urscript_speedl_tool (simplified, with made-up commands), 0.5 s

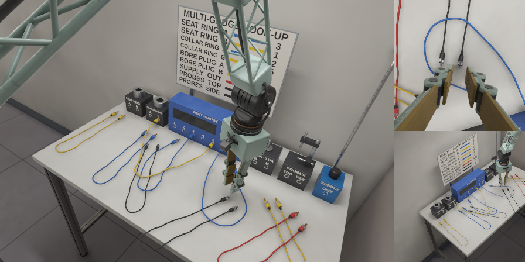R 170 664 578, 0 100 0, -50 0 87, 27. Base. Camera 754, 5 62 79, 100 -8 0

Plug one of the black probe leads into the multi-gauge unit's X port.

speedl(in_tool([0.036, 0.001, 0.054, 0.00, 0.00, 0.00]), a=5)
rq_move(217)
set_base([0.000, 0.000, 0.000])
